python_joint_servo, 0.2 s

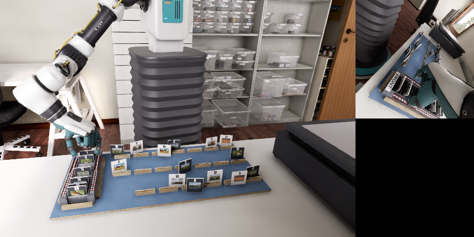R joints 8 43 87 79 -90 -82, 379 -384 74, 1 0 -100, 14 99 0, 34, tips 15 12 124, 15 80 125, 7 43 69, -10 40 61, -21 40 55. Torso joints 388. Base. Camera 1065 -333 460, -86 31 -39, 33 94 2
arm.servo_j([0.136, 0.748, 1.527, 1.381, -1.570, -1.436])
arm.gripper.move(0.034)
arm.move_thumb(0.015, 0.012, 0.124)
arm.move_index(0.015, 0.080, 0.125)
arm.move_middle(0.007, 0.043, 0.069)
arm.move_ring(-0.010, 0.040, 0.061)
arm.move_little(-0.021, 0.040, 0.055)
torso.move(0.388)
base.move(0.000, 0.000, 0.000)

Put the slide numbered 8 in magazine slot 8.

arm.servo_j([0.209, 0.629, 1.572, 1.260, -1.618, -1.321])
arm.gripper.move(0.035)
arm.move_thumb(0.016, 0.012, 0.124)
arm.move_index(0.015, 0.081, 0.125)
arm.move_middle(0.007, 0.043, 0.073)
arm.move_ring(-0.010, 0.040, 0.063)
arm.move_little(-0.021, 0.039, 0.058)
